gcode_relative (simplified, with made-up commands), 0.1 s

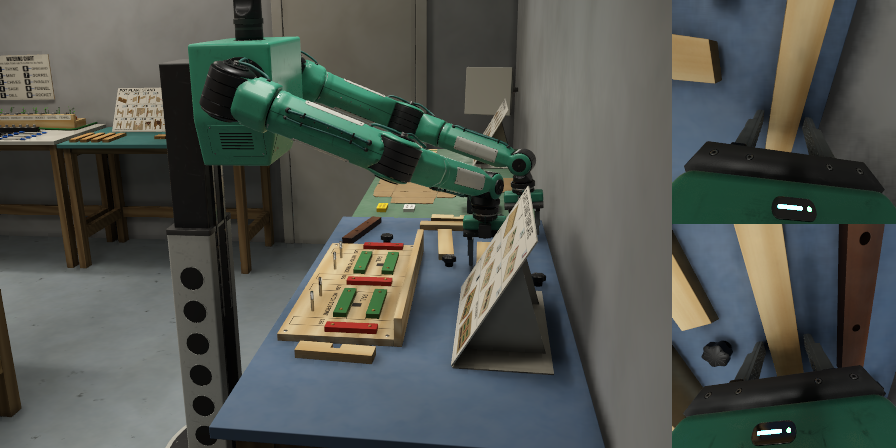R 651 45 18, 0 0 -100, 100 -1 0, 58. L 774 322 20, 8 -1 -100, 99 -7 8, 58. Base. Camera 616 -1826 681, -18 94 -29, 98 18 -3

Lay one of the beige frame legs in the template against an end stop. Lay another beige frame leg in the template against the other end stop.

T1 G91 G1 X0.1 Y-0.8 Z0.4 A-0.1 B0.1 C0.0 S27.7
T2 G91 G1 X0.6 Y0.0 Z0.1 A-0.1 B0.1 C0.0 S27.8
